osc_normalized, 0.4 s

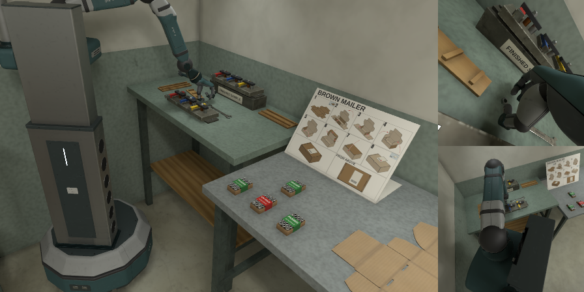R 307 -557 861, -7 -8 -99, 51 -86 3, 13, tips 17 27 107, 18 67 107, 6 43 74. Base. Camera -1338 -636 1536, 87 0 -50, 3 -100 4

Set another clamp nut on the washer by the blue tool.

[0.002, -0.004, -0.085, 0.000, 0.000, 0.000, 0.73, 0.000, 0.000, 0.000, 0.000, 0.000, 0.000, 0.000, 0.000, 0.000, 0.000, 0.000, 0.000]
